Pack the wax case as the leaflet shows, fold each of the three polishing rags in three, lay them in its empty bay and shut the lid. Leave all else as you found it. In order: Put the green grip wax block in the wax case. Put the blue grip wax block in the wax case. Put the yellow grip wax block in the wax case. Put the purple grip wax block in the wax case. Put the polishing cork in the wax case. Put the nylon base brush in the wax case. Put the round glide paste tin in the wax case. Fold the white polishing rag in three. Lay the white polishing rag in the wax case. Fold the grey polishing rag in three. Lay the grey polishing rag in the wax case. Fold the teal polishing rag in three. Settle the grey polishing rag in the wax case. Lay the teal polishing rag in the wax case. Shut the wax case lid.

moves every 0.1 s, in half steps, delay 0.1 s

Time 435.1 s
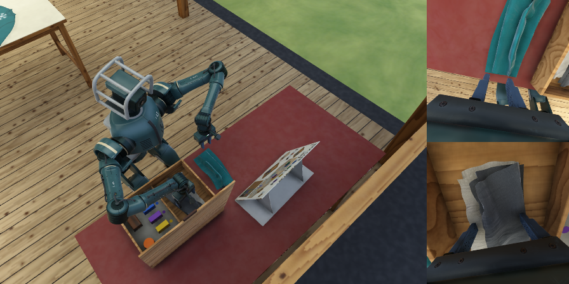C555 R456866414502600503436503424092e397791368 L482843482500600500423500436036e500776553

R495508496
hold
R497508497
hold
hold
hold
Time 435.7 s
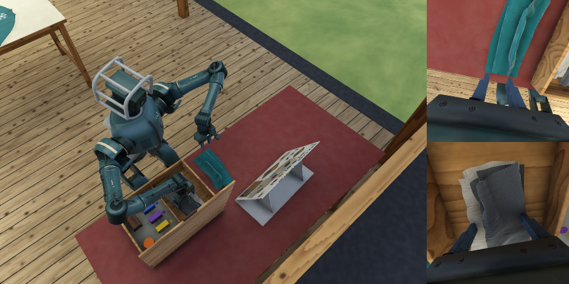C555 R455866413503600502436503424094e396791368 L482843482500600500423500436036e500776553

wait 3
R498508499504500499500
R498506499505500497500
R500506500
R501506503503500499496
R503506505
R504506508503498499497
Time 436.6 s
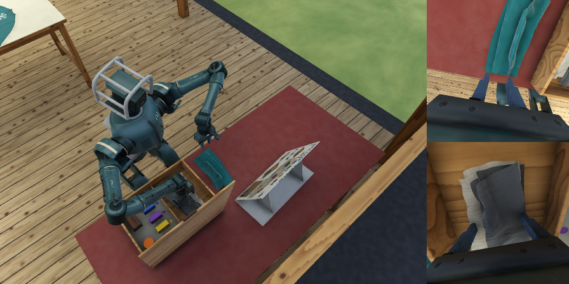C555 R455866413503600503435505424090e396791367 L482843482500600500423500436036e500776553

R504504508
R505504506
R505504506
R506504508503500499495
hold
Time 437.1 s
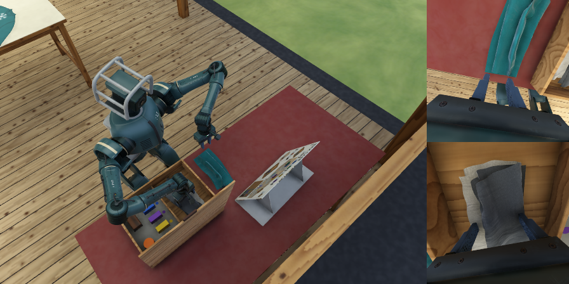C555 R456866414503600503436505423088e397791368 L482843482500600500423500436036e500776553

R505504506
R505504506
R506504508503500499495
hold
R505504506
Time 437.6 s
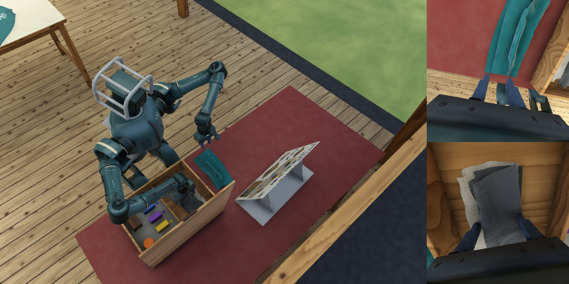C555 R457866416504600504436505424078e398791368 L482843482500600500423500436036e500776553

hold
hold
hold
R501506503500500500500
R499508502499500502500
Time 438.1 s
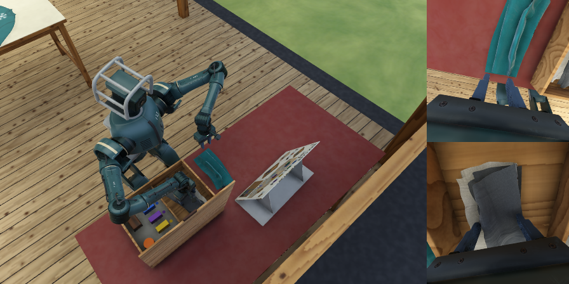C555 R458866416504600504436505424078e399791368 L482843482500600500423500436036e500776553

R499508502499500504500
R500508500499500504500
R498508499499500504500
hold
R499508502
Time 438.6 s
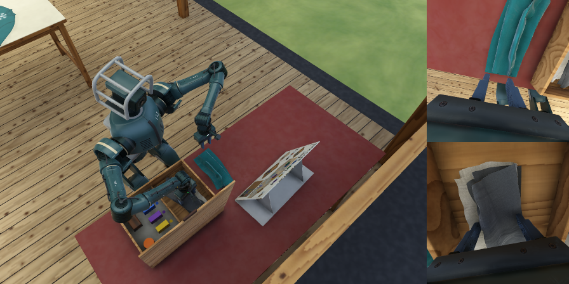C555 R458866416500600501435501424078e401791370 L482843482500600500423500436036e500776553

hold
R500510500
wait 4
R497510501500500500500
R498508499499500502500
R498508499
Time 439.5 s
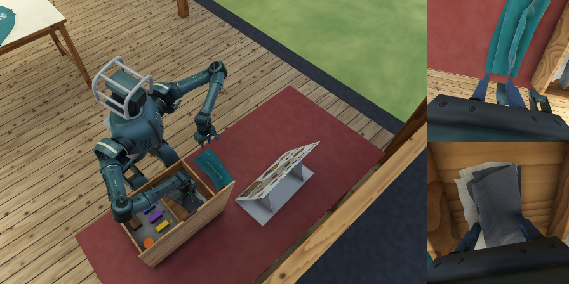C555 R458866416500600500435500424078e402791370 L482843482500600500423500436036e500776553

R498510499501500503500
hold
hold
hold
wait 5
R496510499499500502500
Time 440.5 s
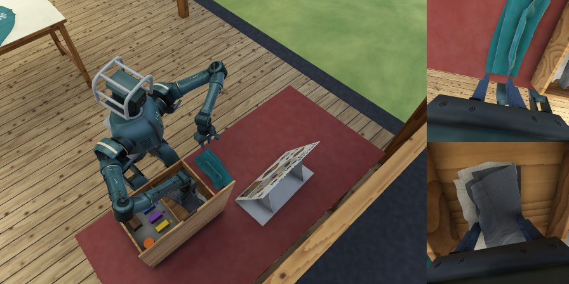C555 R458866416499600499435499424078e403791370 L482843482500600500423500436036e500776553

R496510499499500504500
R496510499498500506500
hold
hold
hold
